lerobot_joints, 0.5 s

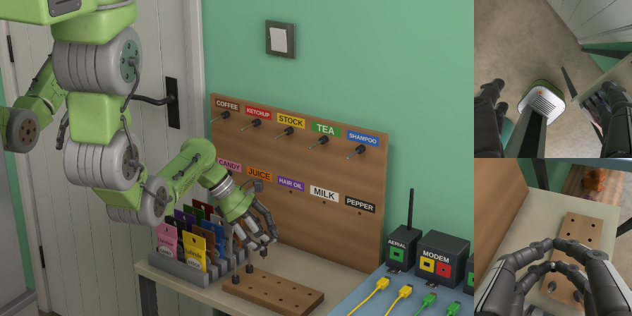R joints -14 -6 35 59 110 101 -28, 523 -247 119, 23 -58 -78, -96 -27 -7, 0, tips 18 -6 146, 18 7 146, -18 9 146, -18 -9 147. L joints 10 2 45 71 106 164 -136, 515 275 266, 0 0 -100, 63 -78 0, 126, tips 18 74 147, 18 -74 147, -18 -74 147, -18 74 147. Torso joints 796. Base. Camera -792 -1027 1011, 76 50 -41, 54 -84 -3
{"right_j1.pos": -14.2, "right_j2.pos": -6.4, "right_j3.pos": 34.8, "right_j4.pos": 59.2, "right_j5.pos": 110.1, "right_j6.pos": 100.9, "right_j7.pos": -28.3, "right_grip.pos": 0, "right_thumb_x.pos": 18.4, "right_thumb_y.pos": -6.4, "right_thumb_z.pos": 145.9, "right_index_x.pos": 18.4, "right_index_y.pos": 6.6, "right_index_z.pos": 145.8, "right_middle_x.pos": -18.4, "right_middle_y.pos": 9.2, "right_middle_z.pos": 146.4, "right_ring_x.pos": -18.4, "right_ring_y.pos": -9.0, "right_ring_z.pos": 146.6, "left_j1.pos": 10.1, "left_j2.pos": 2.1, "left_j3.pos": 45.0, "left_j4.pos": 71.1, "left_j5.pos": 105.6, "left_j6.pos": 164.2, "left_j7.pos": -135.7, "left_grip.pos": 100, "left_thumb_x.pos": 18.4, "left_thumb_y.pos": 74.0, "left_thumb_z.pos": 146.6, "left_index_x.pos": 18.4, "left_index_y.pos": -74.1, "left_index_z.pos": 146.5, "left_middle_x.pos": -18.4, "left_middle_y.pos": -74.1, "left_middle_z.pos": 146.5, "left_ring_x.pos": -18.4, "left_ring_y.pos": 74.1, "left_ring_z.pos": 146.5, "t1.pos": 796.3, "forward.pos": 0.0, "left.pos": 0.0, "turn_left.pos": 0.0}

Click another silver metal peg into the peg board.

{"right_j1.pos": -11.3, "right_j2.pos": -9.2, "right_j3.pos": 31.4, "right_j4.pos": 71.2, "right_j5.pos": 121.9, "right_j6.pos": 90.4, "right_j7.pos": 3.9, "right_grip.pos": 0, "right_thumb_x.pos": 18.4, "right_thumb_y.pos": -4.3, "right_thumb_z.pos": 145.0, "right_index_x.pos": 18.4, "right_index_y.pos": 3.2, "right_index_z.pos": 144.3, "right_middle_x.pos": -18.4, "right_middle_y.pos": 3.9, "right_middle_z.pos": 144.3, "right_ring_x.pos": -18.4, "right_ring_y.pos": -3.6, "right_ring_z.pos": 144.3, "left_j1.pos": 10.1, "left_j2.pos": 2.1, "left_j3.pos": 45.0, "left_j4.pos": 71.1, "left_j5.pos": 105.6, "left_j6.pos": 164.2, "left_j7.pos": -135.7, "left_grip.pos": 100, "left_thumb_x.pos": 18.4, "left_thumb_y.pos": 74.0, "left_thumb_z.pos": 146.6, "left_index_x.pos": 18.4, "left_index_y.pos": -74.1, "left_index_z.pos": 146.5, "left_middle_x.pos": -18.4, "left_middle_y.pos": -74.1, "left_middle_z.pos": 146.5, "left_ring_x.pos": -18.4, "left_ring_y.pos": 74.1, "left_ring_z.pos": 146.5, "t1.pos": 796.3, "forward.pos": 0.0, "left.pos": 0.0, "turn_left.pos": 0.0}
